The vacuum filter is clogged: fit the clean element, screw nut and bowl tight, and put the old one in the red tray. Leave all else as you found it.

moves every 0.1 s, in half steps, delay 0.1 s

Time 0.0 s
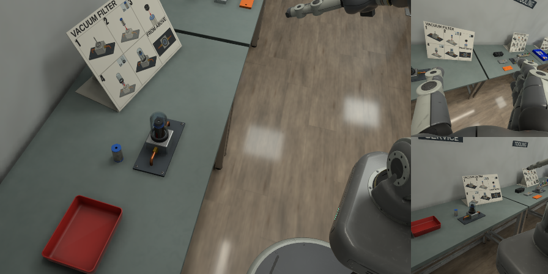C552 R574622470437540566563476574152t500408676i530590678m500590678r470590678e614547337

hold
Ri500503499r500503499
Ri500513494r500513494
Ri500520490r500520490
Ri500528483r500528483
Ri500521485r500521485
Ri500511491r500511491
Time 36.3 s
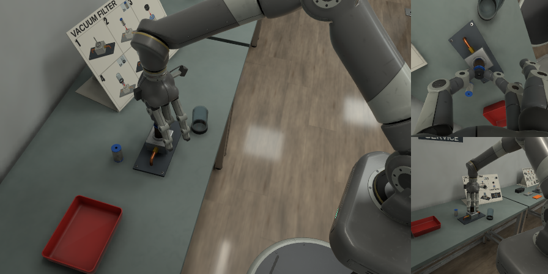C552 R473702425500600500561500421017t500478675i530594677m500518678r470595676e560590410

R500496500500516500500t500497500m500502500
R500498500500550500500t500497500m500502500
R501500498500584500500t500496500m500502499e493494487
R500502500500600500500
R500500500500602500500t500499500i500504498m500503500r500504498
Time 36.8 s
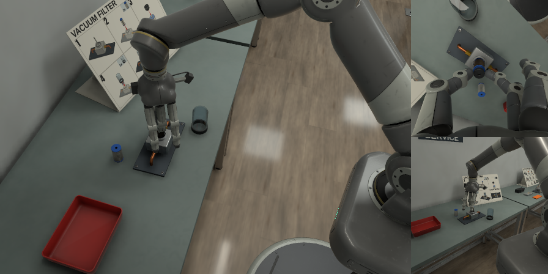C552 R473702425500600500519500402025t500474675i530594677m500522678r470595676e560589408

R498498499501600498500i500516491r500515492
R500500500501600498500t500499500i500520488m500503500r500517491
R499500502500602500500i500516490m500502500r500516490
R499500502500602500500i500513491r500515489e493492484
R500500500500602500500i500510493r500512491
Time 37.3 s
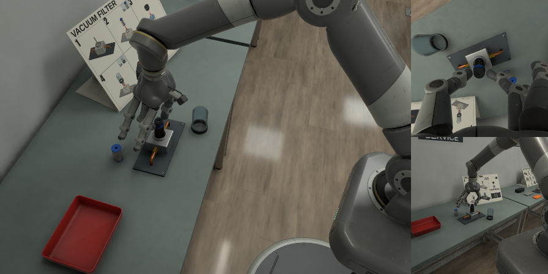C552 R472702426500600500429500429030t500472675i530614665m500526678r470614666e556586402

R500500500500604500500i500509493
R500500500500606500500r500504497
R502500501500606500500
R502500501500606500500
R500498500500606500500r500501499
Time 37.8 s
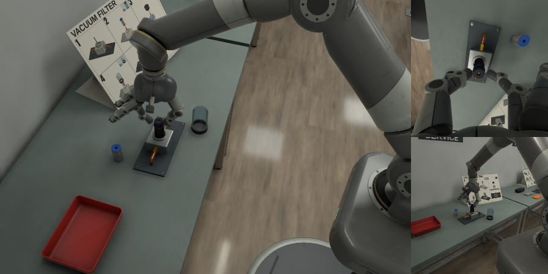C552 R472702426500600500403500522031t500472675i530624657m500526678r470624658e553584396

R500498500500606500500
R502500501500606500500
R502500501500606500500
R502500501502606501500
R502500501502604501500e489496475
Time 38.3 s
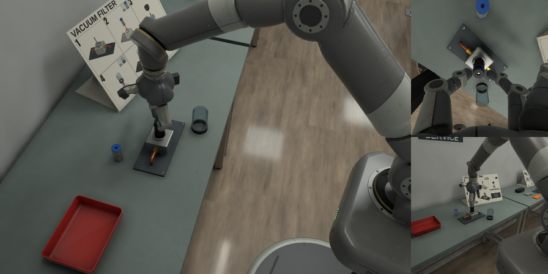C552 R473702426500600500469500595031t500472675i530624657m500526678r470623658e549583388

R501500498500606500500
R502500501500606500500
R500500500500606500500
R501498498500606500500
R501498498500606500500
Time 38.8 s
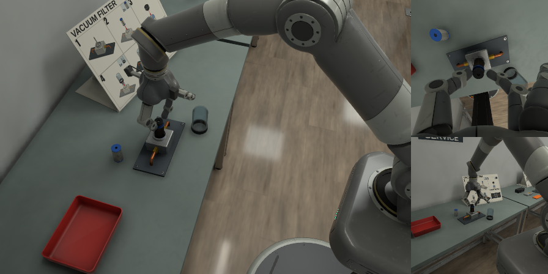C552 R473702426500600500565500576031t500472675i530624657m500526678r470623658e545582380

R501500498500604500500
R500500500501606498500
R500500500501606498500e483508472
R499502497500604500500
R501500498500606500500
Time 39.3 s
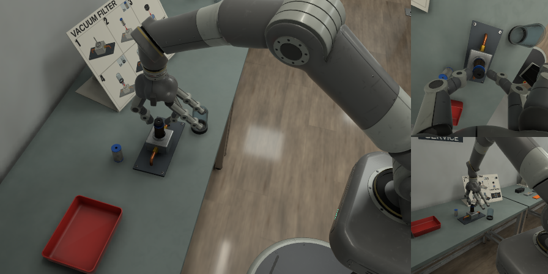C552 R473702426500600500599500485031t500472675i530624657m500526678r470623658e540584372

R498500499500606500500
R498500499501578498500
R500500500501534498500
hold
hold
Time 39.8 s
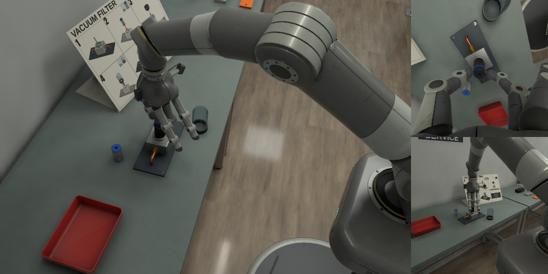C552 R473702425500600500568500427031t500472675i530624657m500526678r470623658e536587365

hold
hold
hold
R500502500
hold
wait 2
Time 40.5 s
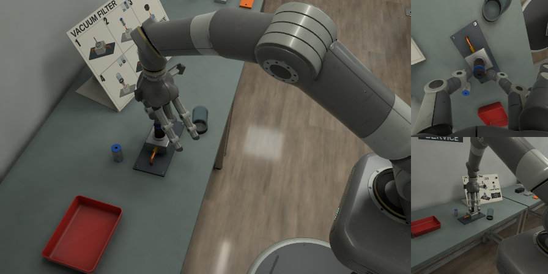C552 R473702425501600500569500427031t500472675i530624657m500526678r470623658e536587365

Rt500504500m500496500
hold
Rm500496500
Rt500504500m500496500
Rt500504500m500496500
Rm500496500
Rt500505498i500499501m500491497r500501499
Rt500517493i500495504m500473488r500498502
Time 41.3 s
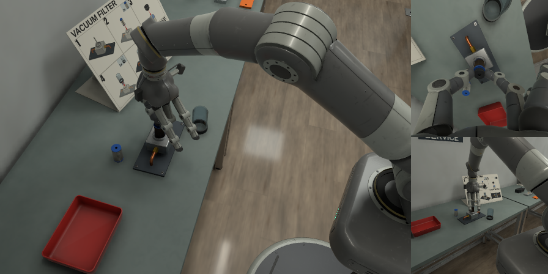C552 R473702425500600500569500427020t500477676i530624657m500520678r470623658e536587365

Rt500528486i500493506m500459476r500494505
Rt500530485i500492506m500456473r500491507
R502498501500490500500t500530485i500492506m500456473r500491507
R502498501500450500500i500492506m500456474r500494504
R502498501499410502500i500492505r500497502
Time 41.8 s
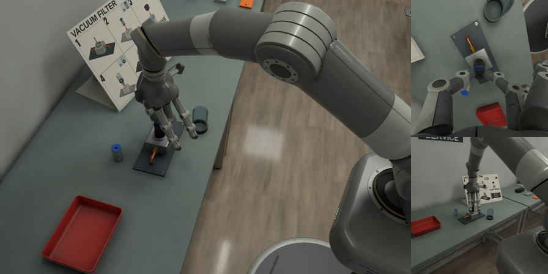C552 R473702425501600500574499433016t500479675i530614665m500518677r470610669e536587365

R502498501499394502500i500492505
R502498501500392500500i500492505
R502498501502392501500i500492505e523488536
R502498501500394500500i500492505
R501498503500394500500
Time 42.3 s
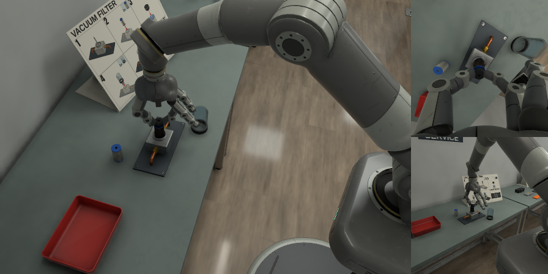C552 R473702426500600500596500527016t500479675i530602673m500518677r470606672e541584374

R501498503499392502500
R501498503499392502500
R501498503500394500500
R501498503500394500500
R501498503500392500500
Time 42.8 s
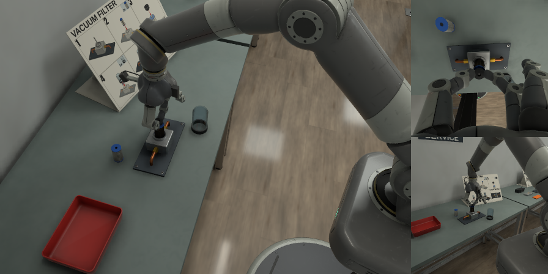C552 R473702426500600501526499597016t500479675i530598676m500518677r470606672e546582382

R501498503498392499500
R501498503498394499500
R501498503500394500500
R499498502500394500500e519504536
R499498502500394500500
